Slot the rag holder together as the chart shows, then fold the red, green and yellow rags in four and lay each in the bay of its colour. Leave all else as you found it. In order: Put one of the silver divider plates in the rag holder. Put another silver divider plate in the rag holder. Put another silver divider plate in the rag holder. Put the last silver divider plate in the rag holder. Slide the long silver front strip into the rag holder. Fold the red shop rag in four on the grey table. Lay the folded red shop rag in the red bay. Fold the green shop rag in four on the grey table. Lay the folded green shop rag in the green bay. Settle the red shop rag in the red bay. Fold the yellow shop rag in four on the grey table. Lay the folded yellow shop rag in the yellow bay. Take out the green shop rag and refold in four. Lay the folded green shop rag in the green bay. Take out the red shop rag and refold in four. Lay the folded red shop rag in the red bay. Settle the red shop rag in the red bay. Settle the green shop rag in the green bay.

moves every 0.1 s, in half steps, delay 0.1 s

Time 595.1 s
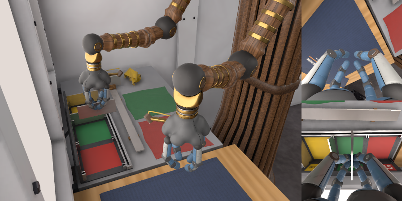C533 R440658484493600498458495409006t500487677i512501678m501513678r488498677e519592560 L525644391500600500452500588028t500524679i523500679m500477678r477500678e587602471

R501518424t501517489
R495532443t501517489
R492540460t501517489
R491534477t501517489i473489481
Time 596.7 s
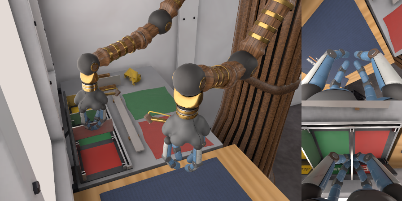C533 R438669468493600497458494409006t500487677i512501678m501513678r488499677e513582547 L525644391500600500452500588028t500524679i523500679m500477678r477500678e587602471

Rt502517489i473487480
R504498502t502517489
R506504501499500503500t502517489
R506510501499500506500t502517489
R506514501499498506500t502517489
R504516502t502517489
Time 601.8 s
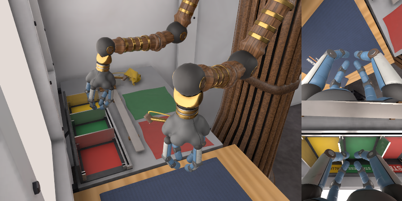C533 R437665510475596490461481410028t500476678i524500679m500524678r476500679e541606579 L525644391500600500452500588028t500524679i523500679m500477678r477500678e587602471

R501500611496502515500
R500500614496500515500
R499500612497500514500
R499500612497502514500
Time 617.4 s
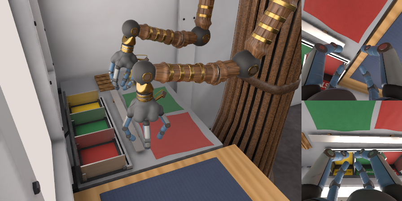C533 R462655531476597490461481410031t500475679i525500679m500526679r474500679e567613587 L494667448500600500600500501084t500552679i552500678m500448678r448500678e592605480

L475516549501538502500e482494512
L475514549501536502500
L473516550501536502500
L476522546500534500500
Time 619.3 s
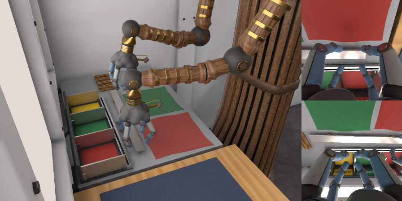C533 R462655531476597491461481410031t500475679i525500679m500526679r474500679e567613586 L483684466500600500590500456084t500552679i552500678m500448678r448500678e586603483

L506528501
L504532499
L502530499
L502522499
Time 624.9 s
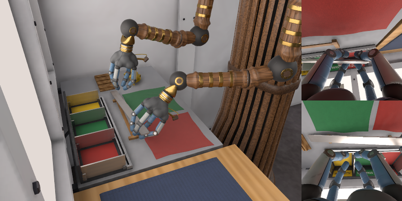C533 R462655530479597490460482410031t500475679i525500679m500526679r474500679e565613586 L485679467441575470575538446029t500524679i525500679m500476679r475500679e629613485

L495516493514498471500
L497516495514496471500
L497514495514496471500
L497514492515496473500
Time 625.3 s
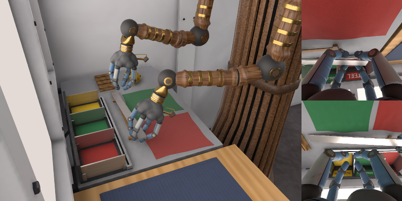C533 R462655530479597490460482410031t500475679i525500679m500526679r474500679e566613586 L485684466458588479583527451029t500524679i525500679m500475679r475500679e616612486

L498514494515498473500
L498514497514500474500
L497512495512498475500
L498512494512498475500
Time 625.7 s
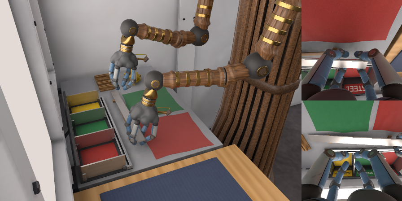C533 R462655530479597490460482410031t500475679i525500679m500526679r474500679e566613586 L484688465477596488588516455030t500524679i525500679m500475679r475500679e602609485

L498512497512500475500
L498512497513500477500
L498510497511500480500
L501508497506500484500t500501499i501500500m501499499r499500500
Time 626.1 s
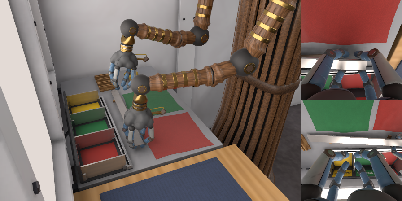C533 R462655530479597490460482410031t500475679i525500679m500526679r474500679e566613586 L484691465494600497590504456030t500525679i525500679m500475679r475500679e589604483

L503502498503500491500t500507499i506500500m501493499r493500500
L504500499502500496500t500515500i512500500m501486499r486500500
Lt500521500i518500501m501479499r480500500
Lt500525498i522500500m501474498r474501499
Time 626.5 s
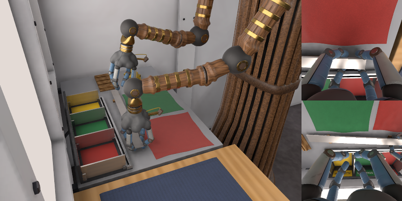C533 R462655530479597490460482410031t500475679i525500679m500526679r474500679e566613586 L484692464500600500590500456049t500535678i532500678m500466678r467500678e585602483

Lt500521499i526500499m500472498r472501498
Lt500514500i528500498m500481500r475501498
Lt500505502i514500500m500493502r490500501
Li503500501m500501502r500499502
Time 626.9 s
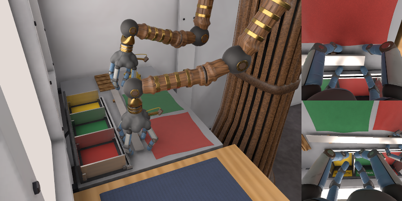C533 R462655530479597490460482410031t500475679i525500679m500526679r474500679e566613586 L484692465500600500590500456102t500559678i561500678m500438677r439501677e585602483

Li496500501m500504501
L504498499i496500501r503498502
Lt500497499m500503500r503499500
L506500501t500492499i492500499m500508499r509500499
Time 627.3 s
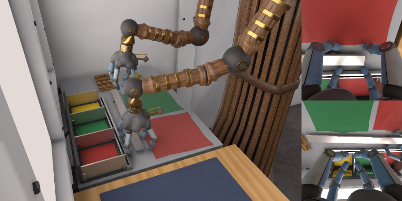C533 R462655530479597490460482410031t500475679i525500679m500526679r474500679e566613586 L484692464500600500590500456099t500559679i560500679m500441679r440500679e586602483

L507500503t500500499i499500500m500500501r501500500
Lt500503500m500498500
L506498501r496500501
Li502500501r496500500
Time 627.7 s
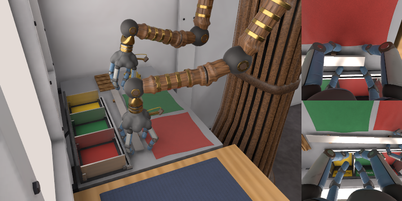C533 R462655530479597490460482410031t500475679i525500679m500526679r474500679e566613586 L485692465500600500590500456096t500558678i557500679m500442679r443500679e586602483

L504500499
Li501500500
Lr500501500
Lr501500500
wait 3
L501498502t500497500i496500500m500503500r504500500
L498496504t500491500i491500500m500509500r510500500
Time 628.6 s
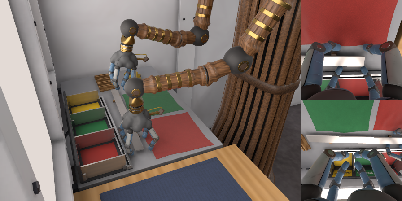C533 R462655530479597490460482410031t500475679i525500679m500526679r474500679e566613586 L485692465500600500590500456098t500558678i558500679m500441678r441500679e587603483

L495494503500502500500t500489500i488500500m500511500r512500500
L497494502t500489500i488500500m500511500r512500500
Lt500489500i488500500m500511500r512500500
L500496500t500489500i488500500m500511500r512500500
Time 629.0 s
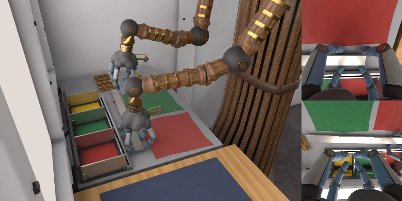C533 R462655530479597490460482410031t500475679i525500679m500526679r474500679e566613586 L484692466500600500590500456071t500545678i544500679m500454679r455500679e586602483

Lt500489500i488500500m500511500r512500500
L503498501t500489500i488500500m500512500r513500499
Lt500498498i495500497m500505498r506501497
Lt500492495i486499492m501514493r516502492
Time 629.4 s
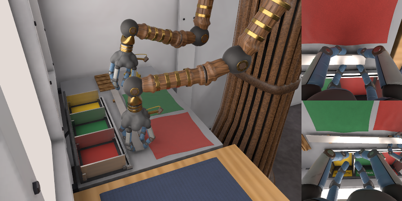C533 R462655530479597490460482410031t500475679i525500679m500526679r474500679e566613586 L484691466500600500590500456058t500538680i537501680m499460680r461498681e586602483

Lt500485491i477498487m502524487r525503486
Lt500483492i476497488m502524488r525503487
Li479496490m504521490r523505489
Li481494491m507519491r522508490
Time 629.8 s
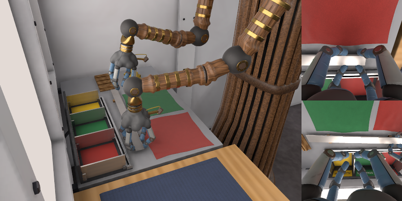C533 R462655530479597490460482410031t500475679i525500679m500526679r474500679e566613586 L484692466501600500590499456053t500536677i533503677m496464677r465496677e586602483

Li481493491r521509490
L500494500r522510490
Li481492491m508519491
Lm509519491r522511490
hold
Li481491491m509519491r521513490
L503492501498500501500
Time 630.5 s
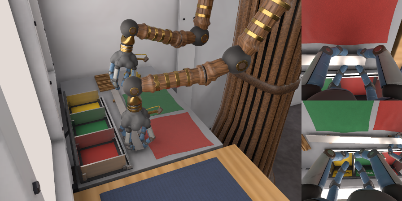C533 R462655530479597490460482410031t500475679i525500679m500526679r474500679e566613586 L484691466501600500590499456053t500536677i533503677m497464677r465496677e585602483

L502480503496500501500i481490491m510519491r521514490
L501464504492500498500
L500446507488500496500i481489491m511519491r521515490
L500438510484502501500
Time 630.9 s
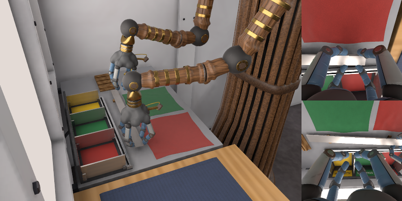C533 R462655530479597490460482410031t500475679i525500679m500526679r474500679e566613586 L484684466502600494590496456053t500536677i534503677m497464677r465496677e586602484

L502442511480504514500i480488490m512519491r521516489
L505448511479504522500
L507454510480504528500i480487490r521517489
L507460510483506531500
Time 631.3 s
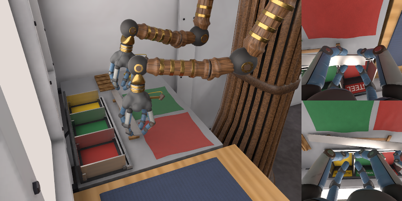C533 R462655530479597489460482410031t500475679i525500679m500526679r474500679e566613586 L483672468487597478589502454053t500537677i534503677m497464677r465497677e597607487

L508464509484508533500
L508472509484508533500t499485493i480486490m513519491r521517490
L509480506485506535500
L511484505487508533500
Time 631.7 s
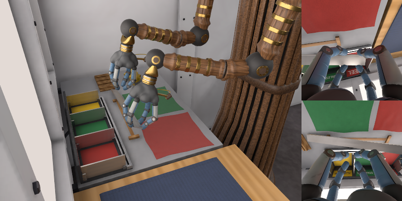C533 R462655530479597489460482410031t500475679i525500679m500526679r474500679e566613586 L484666470463587468584517448053t500537677i534503677m497464677r465497677e614611487

L511486505487508533500t499485493i480485490m514519491
L509488506486508536500
L510488508486508536500
L512488507488508535500
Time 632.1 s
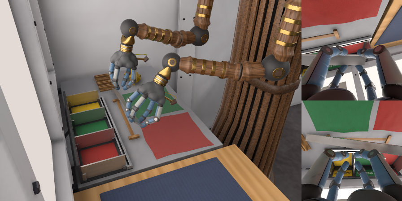C533 R462655530479597490460482410031t500475679i525500679m500526679r474500679e566613586 L485663471441571462574530441053t500537677i534503677m497464677r465497677e630613486

L511488505488510535500t499485493i479484489m515519490
L509490503486510536500
L509494503486508536500
R503498501499500498500 L511498502488508535500t499485493m516520491
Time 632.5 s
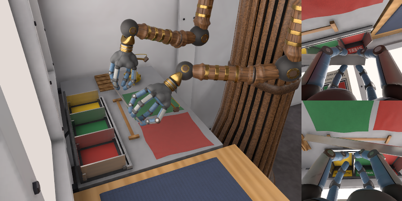C533 R462655530479597490460482410031t500475679i525500679m500526679r474500679e565613586 L486660472423550461561541432053t500537677i534503677m498464677r465497677e643613485

R506496501497500495500 L511500502489510534500
R507496503496500491500 L511500502490508531500e524498489
R509494503493500486500 L509500503490508528500e514498481
R511494502491500480500 L508500504490508528500e505498479
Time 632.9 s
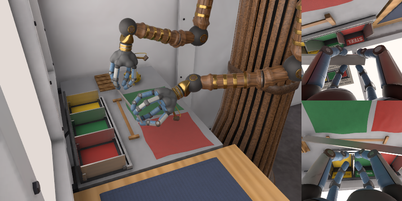C533 R464654530486598486459481411031t500475679i525500679m500526679r474500679e563612587 L487659472411528463546548425053t500537677i534503677m498464677r465497677e649612483

R512496504489500476500 L508500502490506528500e498498479
R512496504488500475500 L508500502490508528500
R513506501489500476500 L507498503491508526500e488500479
R512526497490500482500 L506496501493506522500
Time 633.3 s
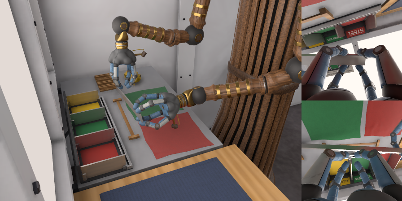C533 R467654531503598478456482412031t500475679i525500679m500526679r474500679e557611587 L488659473406507467532550419053t500537677i534502677m498464677r465497677e648612478

R513540491495500489500 L504496502496504515500
R510536490497500495500
R505522494
hold
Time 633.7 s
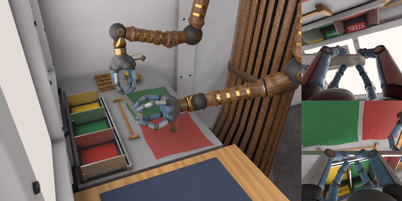C533 R468662529508597475455482413031t500475679i525500679m500526679r474500679e557611587 L488659473405500469527550418053t500537677i534503677m498464677r465497677e647612477

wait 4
Lt499484493i479484489m515520490
hold
hold
R504508499 Lt499481491i475483487m516524487r525518487
R506518498 Lt499477489i470483483m516529484r530518484
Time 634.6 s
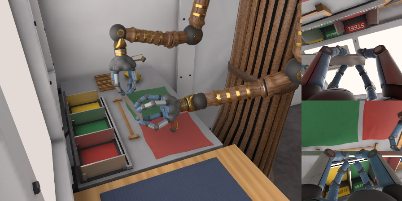C533 R468662529508597475455481413031t500475679i525500679m500526679r474500679e557611587 L488659473405500468527550418053t500536677i534503677m498464677r465497677e647612477

R505526497 Lt499477488i469483482m516530483r531519483
R504530492 Lt499477488
R504526492 Lt499477488i469482482r530520483
R504520495
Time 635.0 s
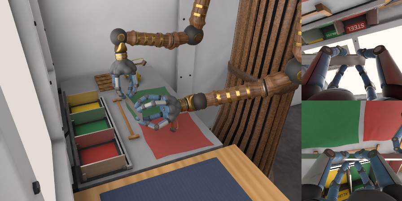C533 R469669527508597475455482413031t500475679i525500679m500526679r474500679e558612587 L488659473405500468528550418052t500536677i534503677m498464677r466496677e647612477

Lt499477488i469481481m517530483r530522482
R503502501 Lt499477488
Rt500502500i497500500m500498500r503500500 Lt499477488
Rt500504500i495500500m500496500r505500500 Lt499477488i469480481m518530483
